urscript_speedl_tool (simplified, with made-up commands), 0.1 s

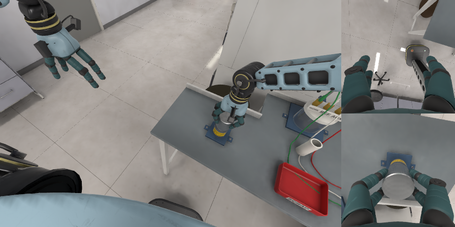R 218 501 320, 0 100 0, -91 0 41, 39, tips 21 -26 129, 19 29 131, -19 28 131, -19 -27 131. L -276 301 351, 0 100 0, 96 0 -29, 112, tips 19 66 131, 19 -66 131, -19 -66 131, -19 66 131. Base. Camera 617, 0 82 57, 100 0 0

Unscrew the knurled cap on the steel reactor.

right: speedl(in_tool([0.002, -0.010, 0.000, 0.01, 0.00, -2.06]), a=5)
right: rq_move(202)
right: set_thumb([0.000, 0.000, 0.000])
right: set_index([0.000, 0.000, 0.000])
right: set_middle([0.000, 0.000, 0.000])
right: set_ring([0.000, 0.000, 0.000])
left: speedl(in_tool([-0.001, 0.004, -0.002, 0.00, 0.00, 0.00]), a=5)
left: rq_move(0)
left: set_thumb([0.000, 0.000, 0.000])
left: set_index([0.000, 0.000, 0.000])
left: set_middle([0.000, 0.000, 0.000])
left: set_ring([0.000, 0.000, 0.000])
set_base([0.000, 0.000, 0.00])
